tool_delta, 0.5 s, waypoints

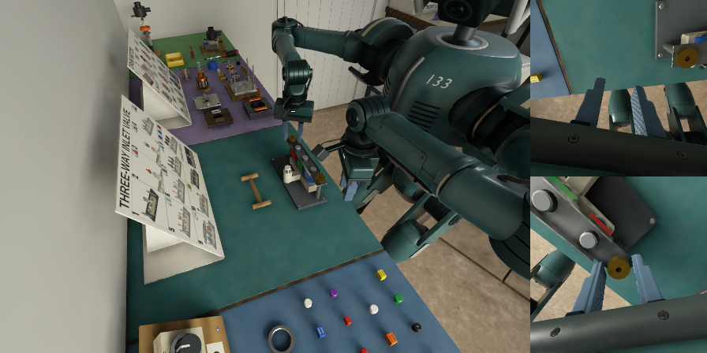R 72 522 688, 0 100 -1, -98 0 22, 33. L 181 486 429, 0 100 0, 2 0 100, 33. Base. Camera 617, -2 71 70, 100 3 0

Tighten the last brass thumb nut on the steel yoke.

R500500500499500618485 L500500500
